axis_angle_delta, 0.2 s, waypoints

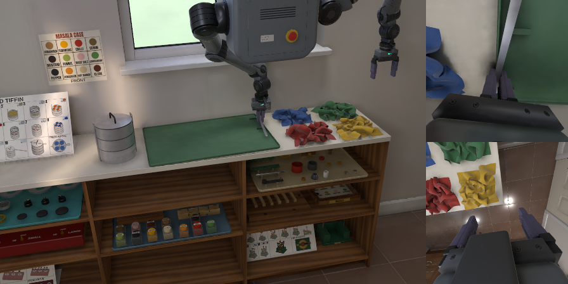R 166 -627 1125, 0 0 -100, 0 -100 0, 94. L 416 -102 860, 17 -2 -98, 15 99 1, 11. Base. Camera -1623 566 1822, 87 -17 -45, -22 -98 -4

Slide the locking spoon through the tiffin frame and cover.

left position: -0.1 -0.1 1.3; rotation: 0.18 -0.97 -0.13 0.1; gripper: 0.0
base: 0.0 0.0 0.0
